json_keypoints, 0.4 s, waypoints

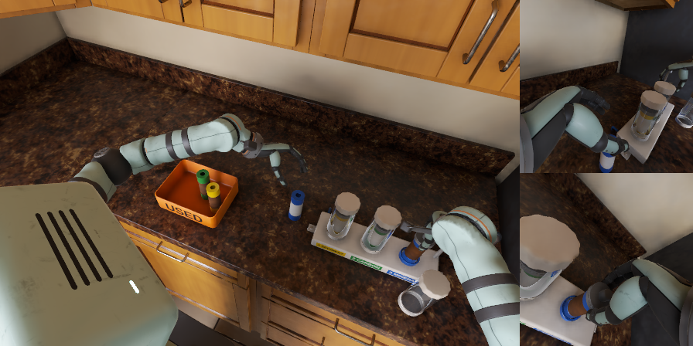R 558 -402 141, -1 0 -100, 99 -12 -1, 41, tips 13 10 105, 17 64 106, 4 63 106. L 552 -67 185, -28 -71 -65, -93 37 0, 56, tips 13 -5 105, 18 -74 105, 4 -73 105. Base. Camera 78 -210 777, 57 29 -77, 46 -89 1
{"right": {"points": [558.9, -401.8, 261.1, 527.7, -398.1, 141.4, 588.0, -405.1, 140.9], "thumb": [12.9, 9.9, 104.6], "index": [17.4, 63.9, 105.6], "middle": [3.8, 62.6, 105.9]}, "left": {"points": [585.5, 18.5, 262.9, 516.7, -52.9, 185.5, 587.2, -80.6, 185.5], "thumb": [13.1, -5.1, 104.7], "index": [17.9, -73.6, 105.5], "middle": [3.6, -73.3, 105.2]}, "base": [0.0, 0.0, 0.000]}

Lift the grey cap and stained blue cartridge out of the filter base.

{"right": {"points": [558.8, -401.8, 261.1, 536.8, -399.2, 141.3, 578.8, -404.1, 140.9], "thumb": [14.9, 38.9, 97.6], "index": [17.4, 48.0, 101.5], "middle": [3.7, 54.1, 102.4]}, "left": {"points": [585.4, 18.2, 263.2, 516.4, -52.9, 185.6, 587.1, -80.9, 185.6], "thumb": [13.1, -5.2, 104.7], "index": [17.9, -73.8, 105.5], "middle": [3.7, -73.5, 105.3]}, "base": [0.1, 0.0, 0.000]}
